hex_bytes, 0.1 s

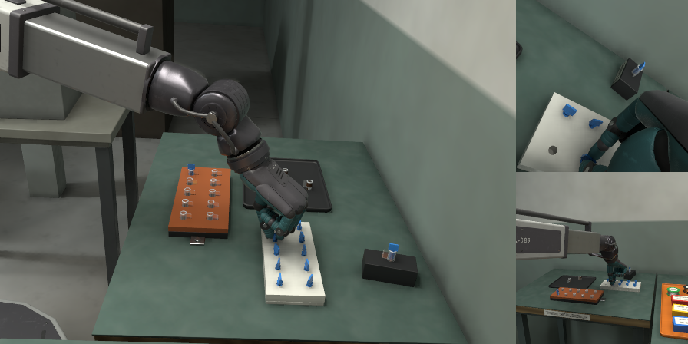R 59 459 664, -9 100 2, 97 9 -23, 0, tips 22 38 122, 21 55 121, 6 29 74, -7 27 66, -18 29 66. Base. Camera 495, 3 46 89, 100 -7 0

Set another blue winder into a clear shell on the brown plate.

8067FC7C6800800800FF88088178038017ED7FA800800800800800800800800800800800800
